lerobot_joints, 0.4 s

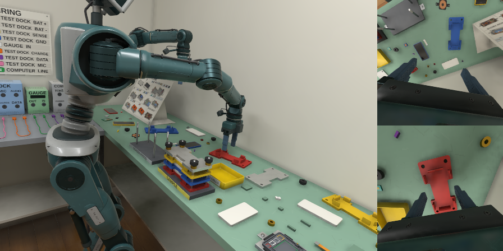R joints 89 5 -124 47 -66 65 -83, 591 -83 879, 0 1 -100, 87 50 0, 68. L joints 114 47 -99 106 108 -94 38, 430 198 1127, 1 0 -100, 36 93 0, 110. Torso joints 445. Base. Camera -4 -953 1269, 39 88 -29, 92 -37 11
{"right_j1.pos": 89.3, "right_j2.pos": 4.6, "right_j3.pos": -124.0, "right_j4.pos": 47.1, "right_j5.pos": -65.5, "right_j6.pos": 65.0, "right_j7.pos": -82.6, "right_grip.pos": 62, "left_j1.pos": 114.0, "left_j2.pos": 47.2, "left_j3.pos": -98.9, "left_j4.pos": 106.5, "left_j5.pos": 107.7, "left_j6.pos": -93.9, "left_j7.pos": 37.8, "left_grip.pos": 100, "t1.pos": 444.8, "forward.pos": 0.0, "left.pos": 0.0, "turn_left.pos": 0.0}

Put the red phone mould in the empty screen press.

{"right_j1.pos": 88.4, "right_j2.pos": 4.1, "right_j3.pos": -124.1, "right_j4.pos": 45.9, "right_j5.pos": -65.9, "right_j6.pos": 64.3, "right_j7.pos": -82.7, "right_grip.pos": 62, "left_j1.pos": 114.0, "left_j2.pos": 47.2, "left_j3.pos": -98.9, "left_j4.pos": 106.5, "left_j5.pos": 107.7, "left_j6.pos": -93.9, "left_j7.pos": 37.8, "left_grip.pos": 100, "t1.pos": 444.8, "forward.pos": 0.0, "left.pos": 0.0, "turn_left.pos": 0.0}
